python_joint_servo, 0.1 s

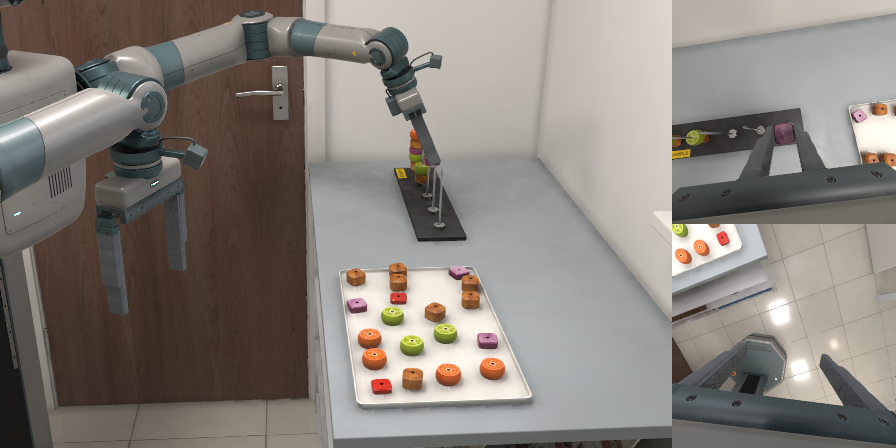R joints 106 44 -86 121 -72 97 -101, 486 -190 1075, 0 0 -100, 0 -100 0, 128. L joints 114 78 -112 91 -101 74 43, 618 660 1004, 36 19 -91, 47 -88 0, 33. Torso joints 676. Base. Camera 1161 -1058 1644, -37 83 -41, 91 41 0
right.servo_j([1.855, 0.766, -1.503, 2.118, -1.258, 1.686, -1.763])
right.gripper.move(0.128)
left.servo_j([1.992, 1.355, -1.951, 1.592, -1.765, 1.284, 0.752])
left.gripper.move(0.033)
torso.move(0.676)
base.move(0.000, 0.000, 0.000)

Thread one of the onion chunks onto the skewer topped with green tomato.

left.servo_j([2.005, 1.441, -1.914, 1.485, -1.736, 1.296, 0.543])
left.gripper.move(0.032)
